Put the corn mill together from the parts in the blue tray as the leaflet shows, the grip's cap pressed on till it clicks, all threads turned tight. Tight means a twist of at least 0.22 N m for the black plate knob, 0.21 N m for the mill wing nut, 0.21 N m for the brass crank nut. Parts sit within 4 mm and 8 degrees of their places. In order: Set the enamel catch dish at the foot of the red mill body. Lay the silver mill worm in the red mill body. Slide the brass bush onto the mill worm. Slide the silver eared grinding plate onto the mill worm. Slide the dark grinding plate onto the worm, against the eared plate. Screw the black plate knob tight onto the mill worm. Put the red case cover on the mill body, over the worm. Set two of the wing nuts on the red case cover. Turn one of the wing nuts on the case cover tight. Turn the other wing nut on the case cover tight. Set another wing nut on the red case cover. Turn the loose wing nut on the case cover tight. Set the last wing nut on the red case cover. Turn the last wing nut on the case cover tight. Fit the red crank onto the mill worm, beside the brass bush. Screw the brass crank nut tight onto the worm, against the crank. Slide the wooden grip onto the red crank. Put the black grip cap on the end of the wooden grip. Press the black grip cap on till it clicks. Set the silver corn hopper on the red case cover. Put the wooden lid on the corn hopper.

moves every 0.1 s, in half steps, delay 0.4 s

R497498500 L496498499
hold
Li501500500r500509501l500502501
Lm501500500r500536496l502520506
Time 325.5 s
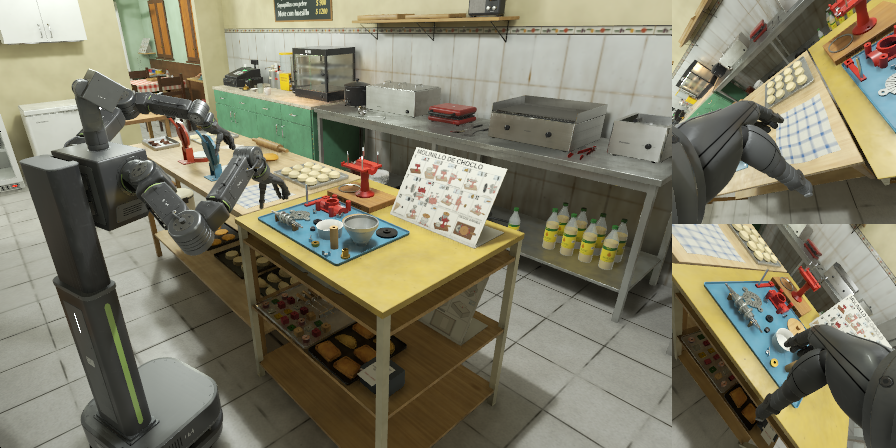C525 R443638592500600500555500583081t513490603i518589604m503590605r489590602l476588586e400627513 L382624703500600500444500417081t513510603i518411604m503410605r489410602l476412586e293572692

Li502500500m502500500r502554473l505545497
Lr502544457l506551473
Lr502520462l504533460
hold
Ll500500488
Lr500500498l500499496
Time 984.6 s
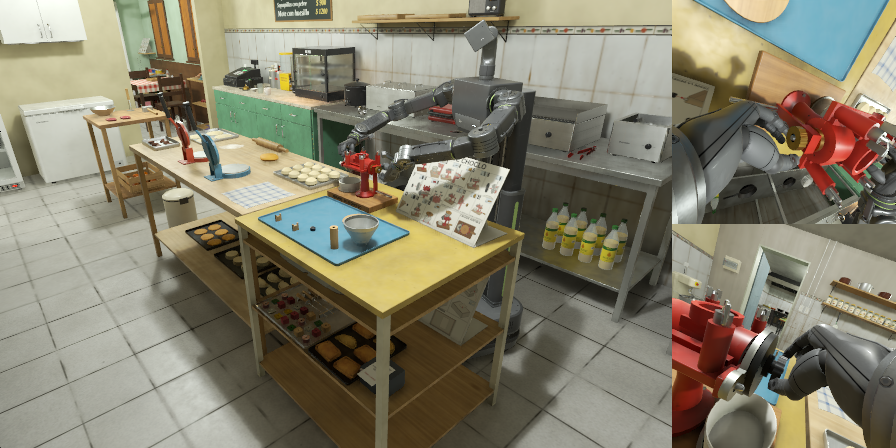C525 R510650746492578438433449445016t513520604i513559605m506538553r491536547l482535543e582613836 L546651706471505596515402510023t511477604i520441605m505443605r492466555l482468550e630605638

L497516497i500501500
L519520513
L537516528
L545510534e515494487
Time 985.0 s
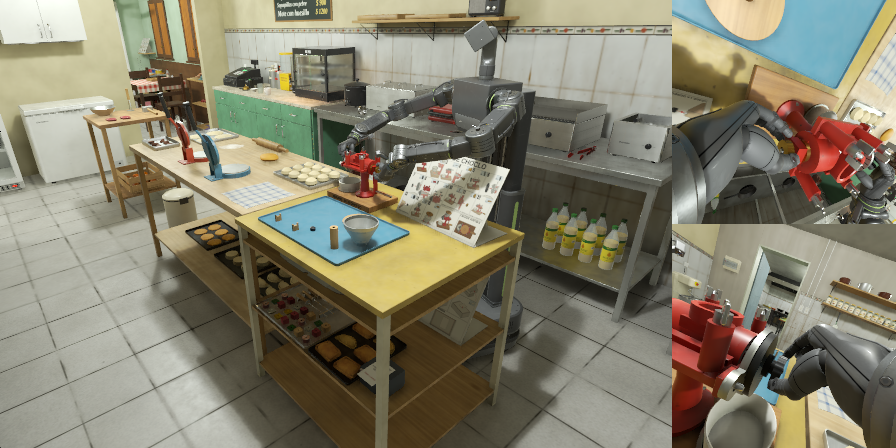C525 R510650746492578438433449445016t513520604i513559605m506538553r491536547l482535543e582613836 L539650701471505596515402510023t513478605i520443605m505442605r492466555l482468550e627606640

L545502534t496497499
L531492523t494494499
L510480505t496493499m500499500
L487478487t499498500
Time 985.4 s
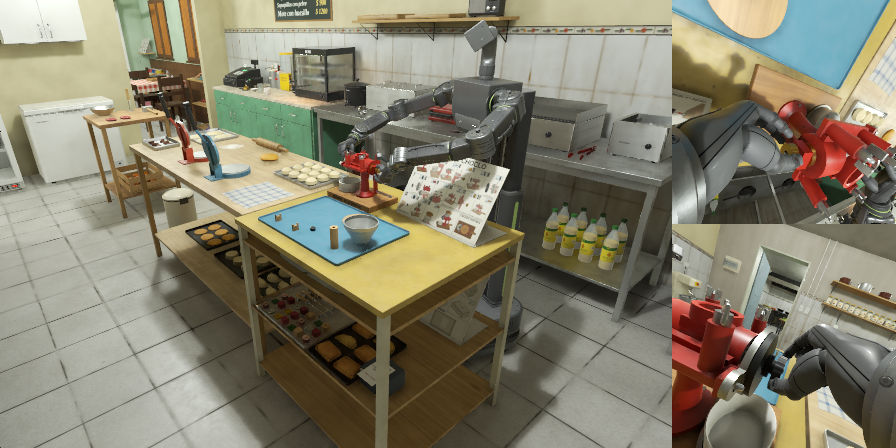C525 R510650746492578438433449445016t513520604i513559605m506538553r491536547l482535543e582613836 L543652704471505595516402510028t518484605i520443606m505443605r492466555l482468550e629607639

L470480472t501500500
L461486466
L461494466i500505499
L476506478i500505499m501504499
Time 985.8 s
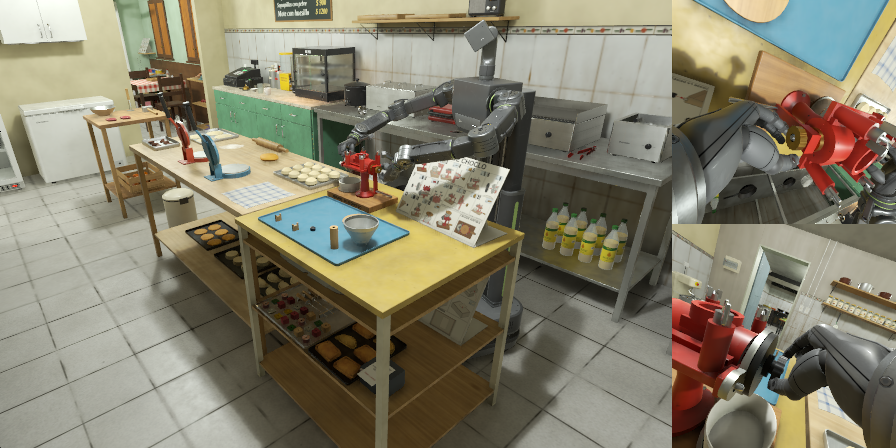C525 R510650746492578438433449445016t513520604i513559605m506538553r491536547l482535543e582613836 L546651707471505596515402510022t511477604i520442606m505443605r492466555l482468550e630605637

L499516496i500501500m501505499
L520520515
L537518528
L544510532m500499500
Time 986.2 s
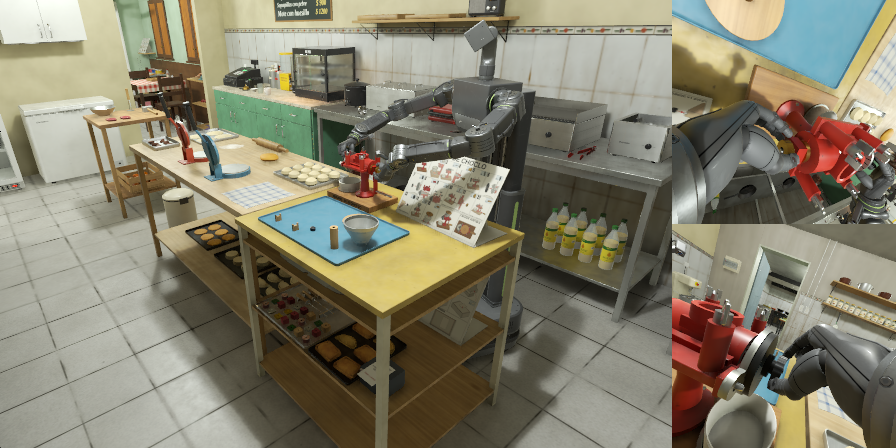C525 R510650746492578438433449445016t513520604i513559605m506538553r491536547l482535543e582613836 L539650701471505596515402510023t512478605i520443605m505442605r492466555l482468550e627606640

L545502534
L536496526t494494499
Lt496493499
L511496507t499498500
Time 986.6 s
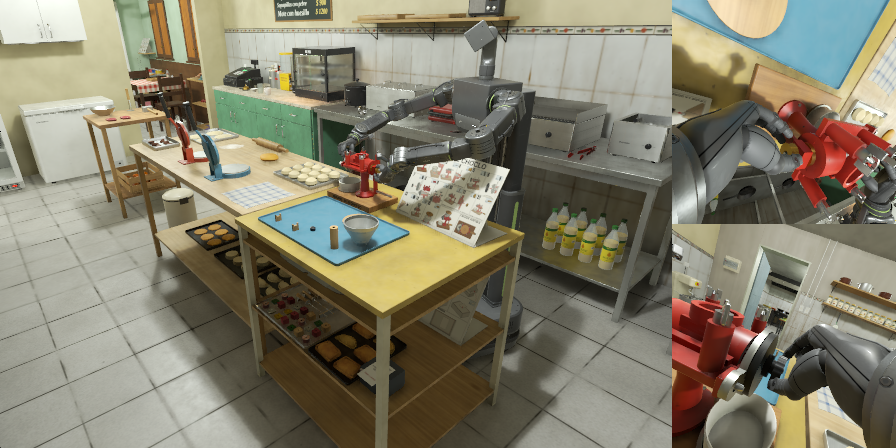C525 R510650746492578438433450445016t513520604i513559605m506538553r491536547l482535543e582613836 L543652704471505595516402510028t517484605i520443606m506444605r492466555l482468550e629607639

hold
Lt501501500
hold
hold
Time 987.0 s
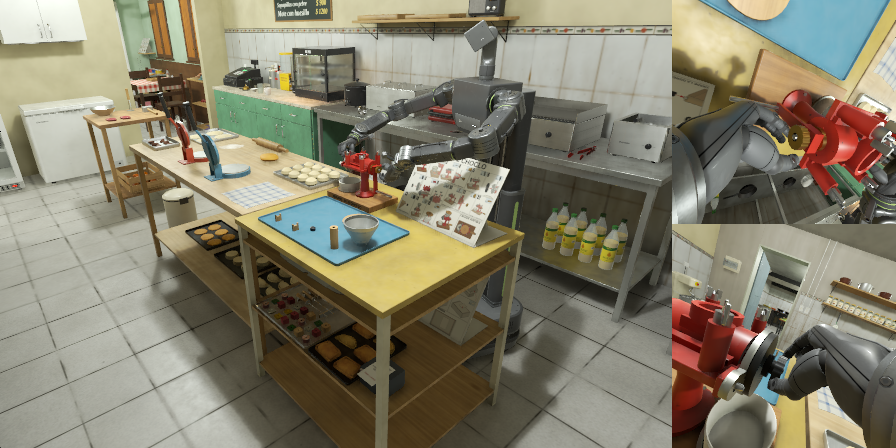C525 R510650746492578438433449445016t513520604i513559605m506538553r491536547l482535543e582613836 L547652707471505596515402510022t511478604i520443606m506443605r492466555l482468550e630606637

L502498499
L499494496e496492501
L491484490
L479480482
L467480471
L461486466i500502499
L461494466i500505498
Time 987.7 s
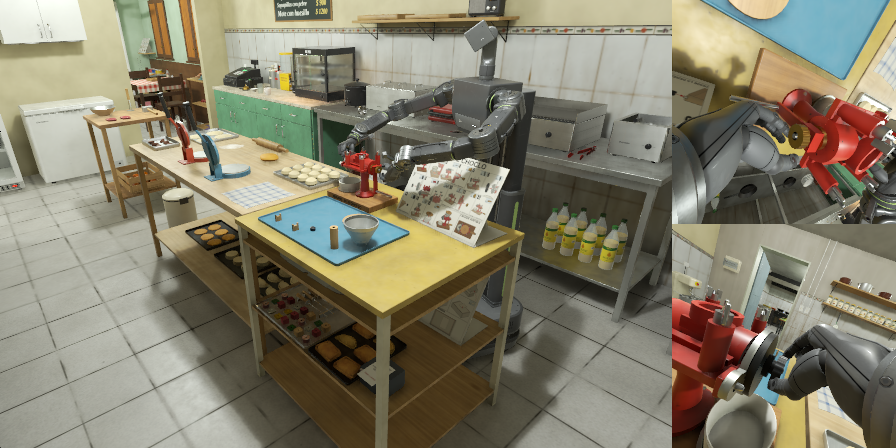C525 R510650746492578438433450445016t513520604i513559605m506538553r491536547l482535543e582613836 L547652707471505596515402510023t512478604i520443606m506443605r492466555l482468550e630606637

L476506478i500505499m500504499
L499518496i500502500m500505499
L516516510i500500501
L527506516i500499500m500501500
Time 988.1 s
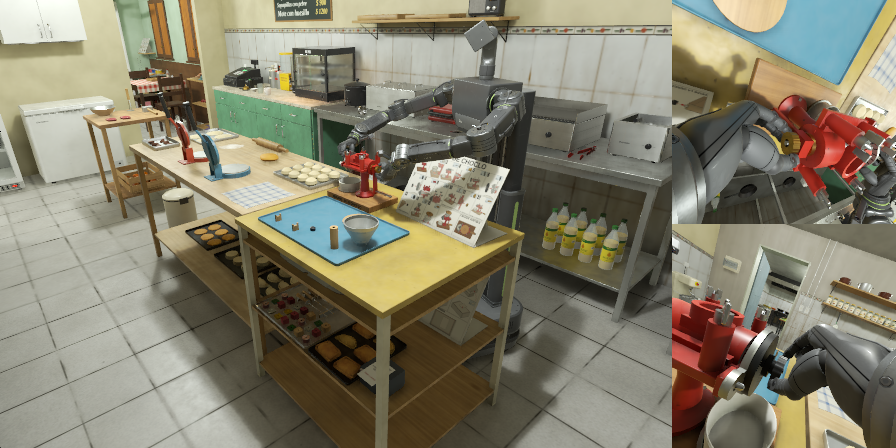C525 R510650747492578438433450445016t513520604i513559605m506538553r491536547l482535543e582613836 L541650703471505596515402510026t512478604i520441606m505438606r492466555l482468550e627605639

L525496517
L519496513m500499500
L511496507
hold
